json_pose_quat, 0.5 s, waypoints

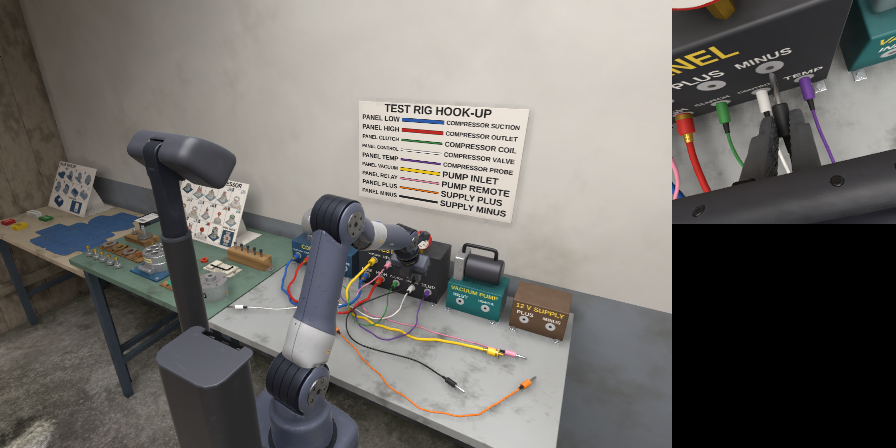R 621 -53 939, 51 0 -86, 0 -100 0, 13. Base. Camera -466 -441 1643, 77 49 -41, 52 -85 -3
{"arm": {"position": [0.621, -0.053, 0.939], "rotation": [0.001, -0.965, 0.003, -0.262], "gripper": 0.013}, "base": [0.000, 0.000, 0.000]}

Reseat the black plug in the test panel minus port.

{"arm": {"position": [0.633, -0.053, 0.939], "gripper": 0.000}}
